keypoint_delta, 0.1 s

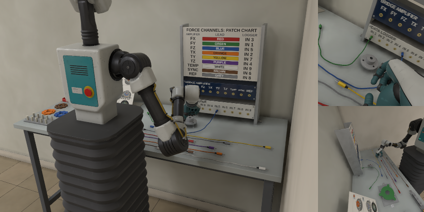R 115 626 1399, -24 96 10, 38 0 93, 10, tips 18 29 106, 18 65 108, 7 43 75, -10 40 66, -22 39 60. Base. Camera 736, -2 36 93, 100 5 0

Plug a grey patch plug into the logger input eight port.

R501500499498501497501501505t500500500i500500500m500500500l500500501 B500502500
